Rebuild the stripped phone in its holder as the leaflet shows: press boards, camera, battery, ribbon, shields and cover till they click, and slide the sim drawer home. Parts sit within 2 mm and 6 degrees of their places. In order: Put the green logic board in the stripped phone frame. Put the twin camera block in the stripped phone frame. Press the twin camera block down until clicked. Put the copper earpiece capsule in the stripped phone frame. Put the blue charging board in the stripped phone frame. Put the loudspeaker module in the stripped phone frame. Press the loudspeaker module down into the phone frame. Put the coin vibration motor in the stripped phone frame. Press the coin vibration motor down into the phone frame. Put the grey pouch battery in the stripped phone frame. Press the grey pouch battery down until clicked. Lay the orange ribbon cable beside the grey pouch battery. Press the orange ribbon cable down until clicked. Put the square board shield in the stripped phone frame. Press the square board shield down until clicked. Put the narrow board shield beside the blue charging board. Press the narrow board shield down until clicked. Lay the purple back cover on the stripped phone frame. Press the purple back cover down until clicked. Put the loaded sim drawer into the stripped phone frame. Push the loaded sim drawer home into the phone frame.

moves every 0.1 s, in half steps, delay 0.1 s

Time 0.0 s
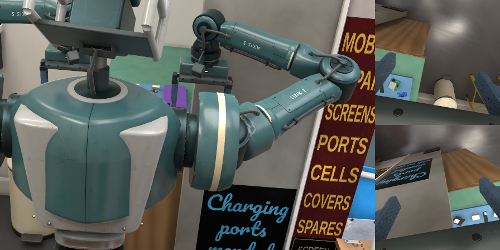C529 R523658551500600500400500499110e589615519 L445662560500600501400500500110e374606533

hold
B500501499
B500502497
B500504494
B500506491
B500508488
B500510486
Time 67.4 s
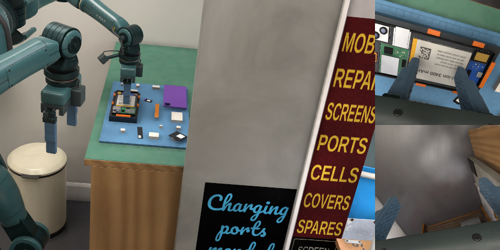C529 R449658508500600500517500599110e405616448 L473709662500600500495500600049e412634703

L547490493500422500492e542494487
L553500490500406500500e550494484
L557500489500402500494e552494480
L556500490501400499500e549496477
L556498490501402499494
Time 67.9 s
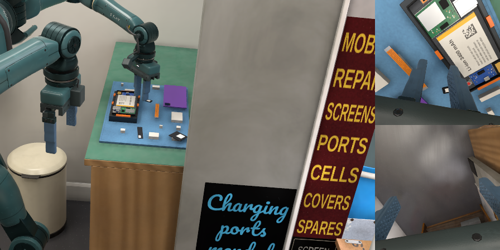C529 R449658508500600500517500599110e405616448 L486707660500600499427501569030e422633699

L553500490500406500500
L547502490500416500500
L533512495500440500500
L519522497500468500500
L507518499501486499500
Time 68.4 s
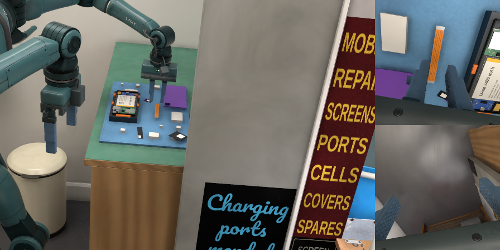C529 R449658508500600500516500599110e405615448 L498708658500600499400500504024e433633693

hold
hold
hold
hold
L500520500
L500536500
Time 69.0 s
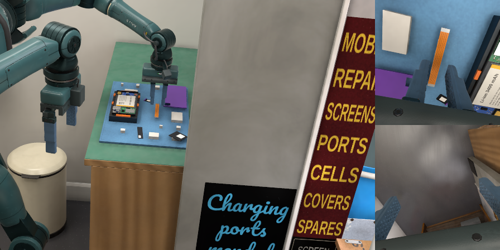C529 R449658508500600500516500599110e405615448 L498710657500600500400500500024e434634692

L500534500
L501520501
L500508500
hold
hold
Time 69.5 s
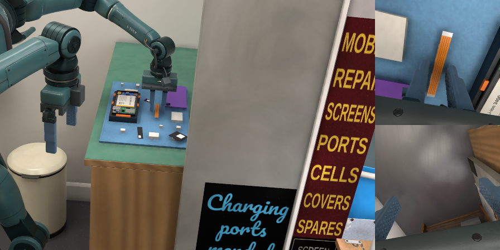C529 R449658508500600500516500599110e405615448 L499716657500600500400500500024e436636691

hold
hold
L500500500499500499484
hold
hold
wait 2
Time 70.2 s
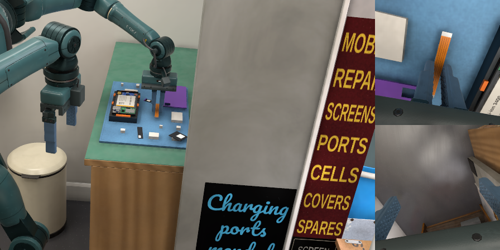C529 R449658508500600500516500599110e405615448 L499716657501600499400501500011e435636691

hold
L499488501
L499464501
L477452504
L437458511
L407474519501500501500
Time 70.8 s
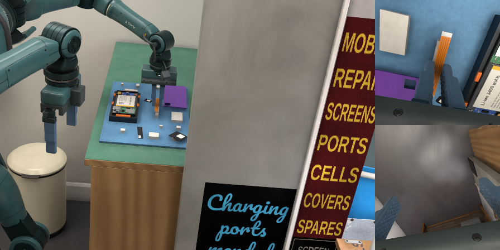C529 R449658508500600500516500599110e405615448 L497710658501600500400501500011e432634693

L396488521
L413506517
L447522510
L476526506
hold
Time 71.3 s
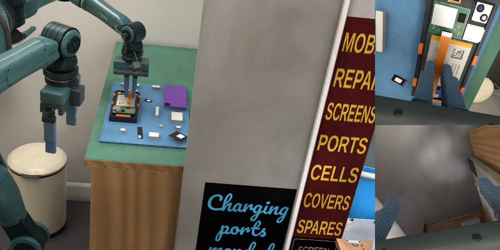C529 R449658508500600500516500599110e405615448 L475709662501600500400501500011e413634702

hold
L500500500
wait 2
L500504500
L500506500
L500506500
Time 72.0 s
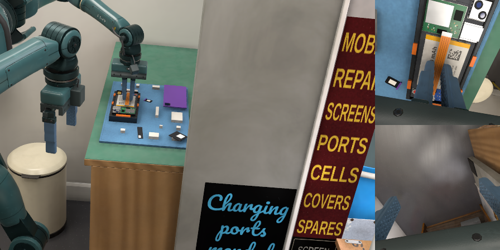C529 R449658508500600500516500599110e405615448 L474711663501600500400501500011e413634702

L501506499500500500510
L501504499500500500506
hold
hold
hold
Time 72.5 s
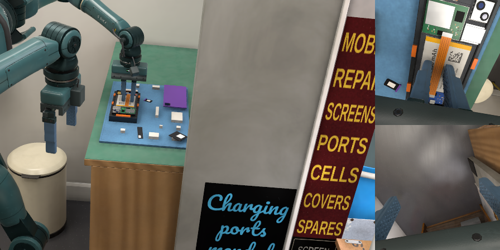C529 R449658508500600500516500599110e405615448 L474712662500600500400500500017e414634702

L500496500
L500494500
L500494500
hold
hold
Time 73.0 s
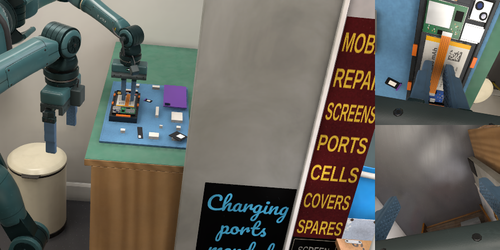C529 R449658508500600500516500599110e405615448 L474711662501600500400501500017e413634702

L500500500500500500483
hold
hold
hold
hold
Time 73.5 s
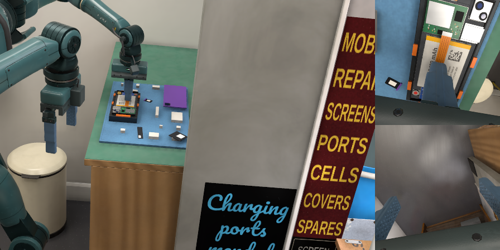C529 R449658508500600500516500599110e405615448 L474711662501600500400501500000e413634702

L499504501
L497508500
L500512500
L500514500
L500520500
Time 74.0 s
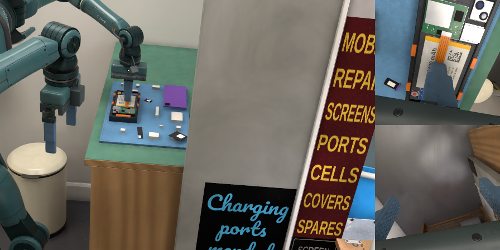C529 R449658508500600500516500599110e405615448 L474712662501600500400501500000e413634702

L500522500499500501500
L500522500499500501500
L500522500
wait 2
L500510500
L501498499499500501510
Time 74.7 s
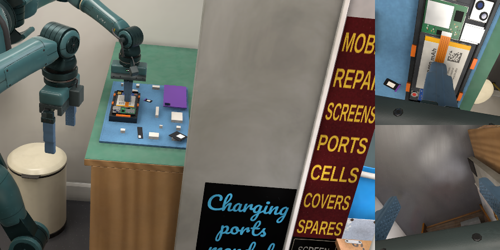C529 R448658508500600500516500599110e405615448 L474712662501600500400501500000e413634702

L507480493500504500506
L518468481500508500511
Re501500501 L539474457500518500500e549490483
L561490437500530500520
L575498425500536500500
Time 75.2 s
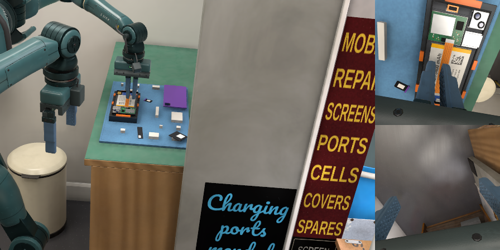C529 R449658508500600500516500599110e405616448 L478707658500600500400500507012e418634700

L575500422500538500514
L578498419499538499500
L578500419499538499514
L578500419500538500500
L576500420500538500511e574502417
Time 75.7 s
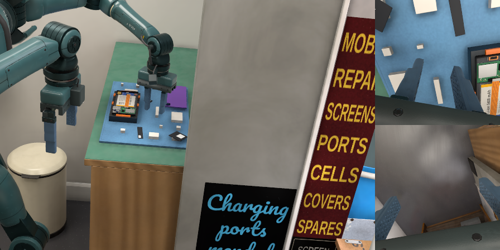C529 R449658508500600500516500599110e405616448 L498707637500600499409500541044e443633685

L570504426499536499500e564502418
L563508435500532497500
L540520458500520497500
L518528481
L504522499500502500500
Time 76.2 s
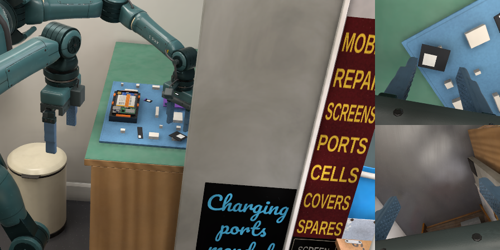C529 R449658508500600500517500599110e405616448 L515709618500600499425500566055e458635665

L501510501
hold
hold
hold
L500510500500498500500
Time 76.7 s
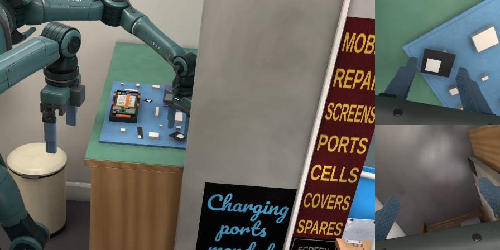C529 R449658508500600500516500599110e405616448 L516712618500600499425500567055e459637664

L500520500
L500522500
L500516500
hold
hold
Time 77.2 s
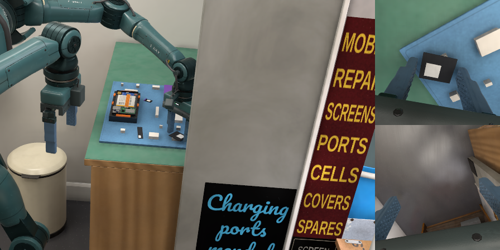C529 R449658508500600500516500599110e405616448 L516716618500600499425500566055e459638663

hold
hold
hold
L500500500500500500484
hold
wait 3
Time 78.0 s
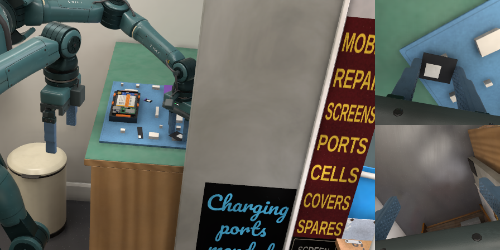C529 R449658508500600500516500599110e405616448 L516716618500600499425500566044e459639663

hold
L500488500
L499466501500498500500
L481454512499490499500
L450458531500474500500
L425472551500462500500
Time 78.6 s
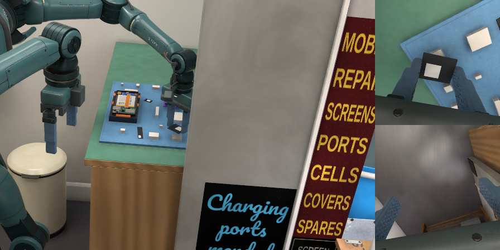C529 R449658508500600500516500599110e405616448 L513709620501600499421501562044e458636666

L409490560500454500500
L402500564500450503500
L400502563500450503500
L403502560500452503500
L409502558500454500500
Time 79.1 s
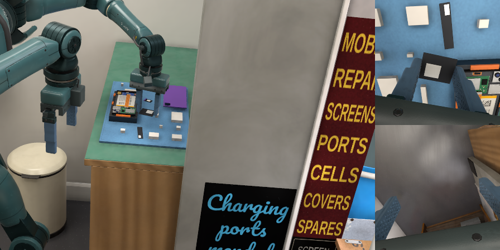C529 R449658508500600500516500599110e405616448 L488707636501600499403501523044e440633688

L428510546500464500500
L457522528500478503500
L481524512500490503500
L496514504
hold
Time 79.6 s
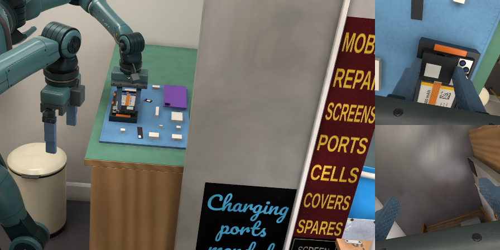C529 R449658508500600500517500599110e405616448 L475710644500600499400500500044e425634697

hold
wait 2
L500504500
L500506500500500500510e506496497
L500506500500500500505e503492500
hold
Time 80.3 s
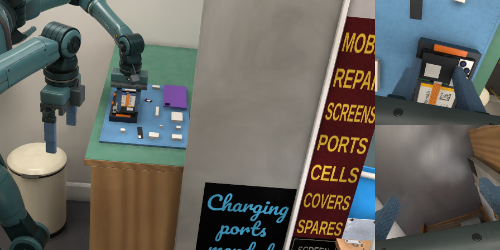C529 R449658508500600500516500599110e405616448 L475711645500600499400500500048e425634697

L500500500
hold
L500496500
L500496500
hold
L500498500
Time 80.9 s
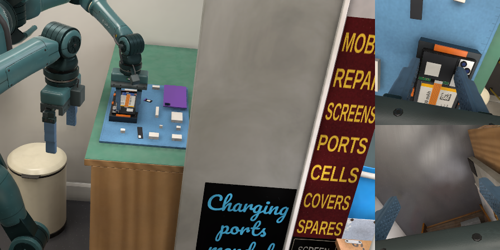C529 R449658508500600500516500599110e405616448 L475711645501600499400501500049e425633697

L500498500500500500464
hold
hold
hold
hold
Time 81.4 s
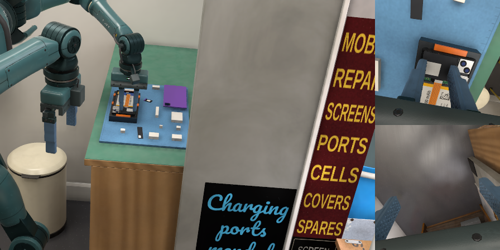C529 R449658508500600500516500599110e405616448 L475711645501600499400501500026e425633697

hold
L500502500
L500506500
L500510500
L500514500503500500500
